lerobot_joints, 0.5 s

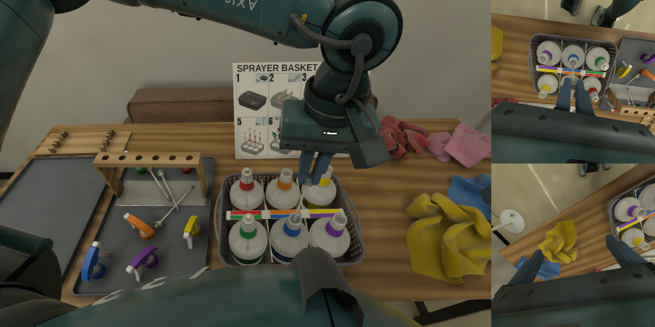R joints -18 123 23 120 -61 76 -142, 363 -315 1119, 0 0 -100, 0 100 0, 110. L joints 116 13 -101 106 -67 79 -82, 353 -17 1095, -1 0 -100, -16 99 0, 9. Torso joints 451. Base. Head 15 48. Camera 105 20 1378, 65 17 -74, 26 -97 0
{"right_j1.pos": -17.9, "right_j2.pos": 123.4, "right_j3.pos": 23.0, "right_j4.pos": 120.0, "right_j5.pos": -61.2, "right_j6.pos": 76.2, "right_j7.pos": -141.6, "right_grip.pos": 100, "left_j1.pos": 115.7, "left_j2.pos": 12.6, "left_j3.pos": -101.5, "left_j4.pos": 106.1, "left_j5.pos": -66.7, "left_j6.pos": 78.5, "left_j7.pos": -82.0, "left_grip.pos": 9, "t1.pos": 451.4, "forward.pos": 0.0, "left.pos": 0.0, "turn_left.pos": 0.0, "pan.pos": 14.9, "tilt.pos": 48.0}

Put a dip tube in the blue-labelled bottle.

{"right_j1.pos": -17.9, "right_j2.pos": 123.4, "right_j3.pos": 23.0, "right_j4.pos": 120.0, "right_j5.pos": -61.3, "right_j6.pos": 76.1, "right_j7.pos": -141.6, "right_grip.pos": 100, "left_j1.pos": 107.2, "left_j2.pos": 10.0, "left_j3.pos": -110.4, "left_j4.pos": 108.0, "left_j5.pos": -78.0, "left_j6.pos": 68.9, "left_j7.pos": -77.9, "left_grip.pos": 6, "t1.pos": 451.8, "forward.pos": 0.0, "left.pos": -0.2, "turn_left.pos": 0.0, "pan.pos": 14.9, "tilt.pos": 48.0}
